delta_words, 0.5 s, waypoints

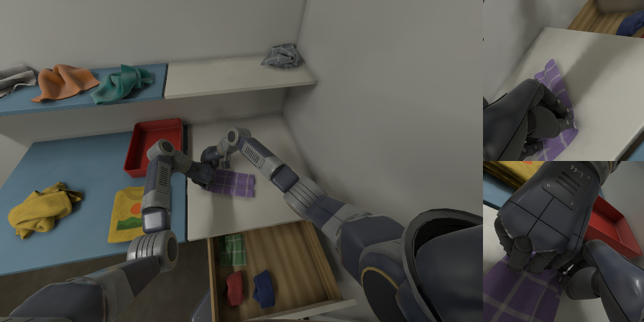R -132 660 462, -3 100 0, -99 -3 15, 0, tips 18 50 120, 23 60 127, 5 44 121, -12 47 122, -28 49 110. L -144 660 376, 5 100 8, -99 4 14, 0, tips 14 -40 125, 22 -49 125, 4 -48 125, -13 -47 122, -28 -49 109. Base. Head -10 52. Camera 1440, 0 79 61, 100 0 0

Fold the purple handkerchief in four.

R left 4 away 1 tipaway 0t499502496i497491495m500511502r499512501l498512501 L near 1t507456474i496524487m501512493r500500500l500500500
